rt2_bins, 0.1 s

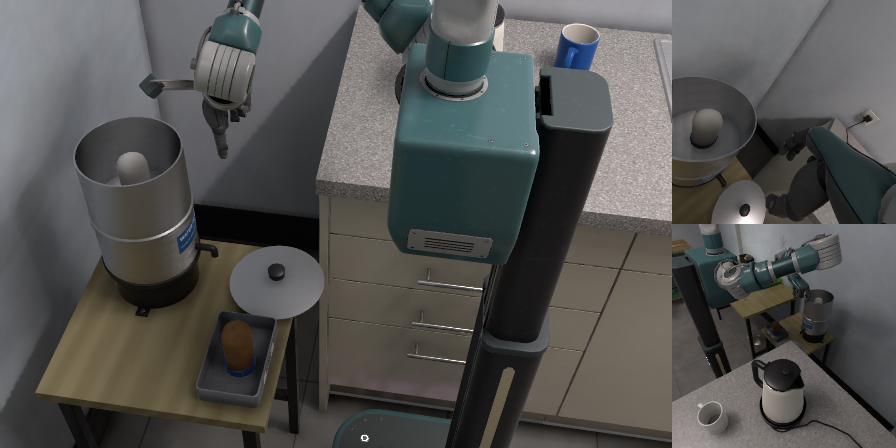R 404 -157 377, 0 1 -100, 32 -95 -1, 56, tips 15 11 124, 24 82 125, 6 82 125, -10 40 66, -22 39 59. Base. Camera 84 771 1189, 9 -68 -72, -99 -15 2

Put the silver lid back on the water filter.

0 121 127 110 128 128 132 106 128 128 128 128 128 128 128 128 128 128 128 128 128 128 128 128 128 128
